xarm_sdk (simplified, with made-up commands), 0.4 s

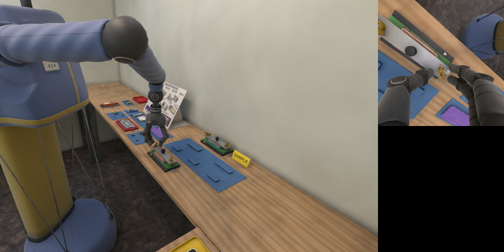R 581 86 871, -1 -1 -100, -99 17 1, 32, tips 0 -28 177, 15 27 178, -15 27 178. Base. Camera 906 -870 1422, -14 90 -41, 98 17 5
arm.set_servo_cartesian([581.2, 86.3, 870.6, 179.3, -0.5, -99.5])
arm.set_gripper_position(178)
arm.move_thumb(0.0, -27.8, 177.2)
arm.move_index(15.2, 26.6, 178.2)
arm.move_middle(-15.2, 26.6, 178.4)
base.move(0.0, 0.0, 0.0)

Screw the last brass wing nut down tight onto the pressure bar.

arm.set_servo_cartesian([581.1, 86.2, 870.6, 179.3, -0.5, -99.5])
arm.set_gripper_position(91)
arm.move_thumb(0.0, -18.5, 177.2)
arm.move_index(15.2, 19.6, 178.2)
arm.move_middle(-15.2, 18.1, 178.4)
